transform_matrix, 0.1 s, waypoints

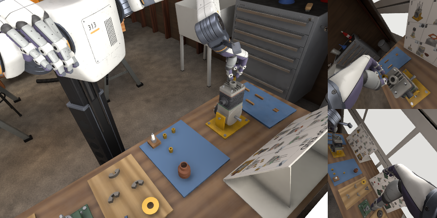R 293 -345 494, 0 0 -100, 100 0 0, 96, tips 15 -12 123, 21 106 124, 4 106 125, -13 107 122, -28 104 102. L 585 105 219, -1 0 -100, -66 -75 0, 2, tips 15 -35 124, 16 -59 125, 6 -44 73, -10 -40 65, -22 -39 59. Base. Camera 659 -577 668, -37 65 -67, 91 41 -10
right matrix: 0.001 1.000 0.001 0.293 1.000 -0.001 0.001 -0.345 0.001 0.001 -1.000 0.494; gripper: 0.096; thumb: 0.015 -0.012 0.123; index: 0.021 0.106 0.124; middle: 0.004 0.106 0.125; ring: -0.013 0.107 0.122; little: -0.028 0.104 0.102
left matrix: 0.754 -0.656 -0.006 0.585 -0.656 -0.754 0.003 0.105 -0.007 0.002 -1.000 0.219; gripper: 0.002; thumb: 0.015 -0.035 0.124; index: 0.016 -0.059 0.125; middle: 0.006 -0.044 0.073; ring: -0.010 -0.040 0.065; little: -0.022 -0.039 0.059
base: 0.000 0.000 0.000

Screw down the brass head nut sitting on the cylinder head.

right matrix: 0.001 1.000 0.002 0.292 1.000 -0.001 -0.001 -0.344 -0.001 0.002 -1.000 0.494
left matrix: -0.048 -0.999 -0.005 0.584 -0.999 0.048 0.001 0.106 -0.001 0.006 -1.000 0.219; gripper: 0.000; thumb: 0.016 -0.048 0.119; index: 0.018 -0.047 0.121; middle: 0.006 -0.044 0.069; ring: -0.010 -0.040 0.060; little: -0.020 -0.040 0.055
